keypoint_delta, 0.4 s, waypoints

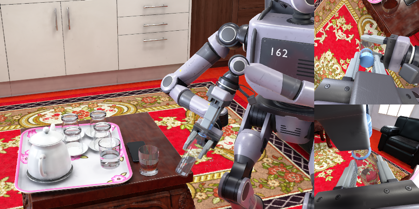R 125 745 1327, -48 14 -87, -84 -36 41, 46. L 166 662 1347, -42 89 -16, 41 35 84, 32. Camera 908, 0 41 91, 100 -1 0

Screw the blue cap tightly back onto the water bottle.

R500500500495497503504501498 L493517497495496491504503508
